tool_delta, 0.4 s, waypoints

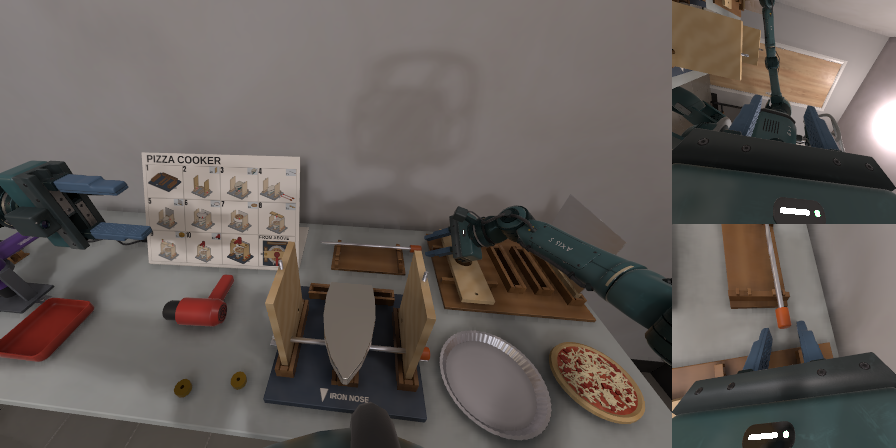R 255 478 520, -60 68 42, 9 -46 88, 36. L -272 195 277, 99 1 -11, 1 -100 0, 60. Base. Camera 1297, 0 61 79, 100 0 0

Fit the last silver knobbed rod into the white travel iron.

R500500546500500499500 L500500500 B500500500
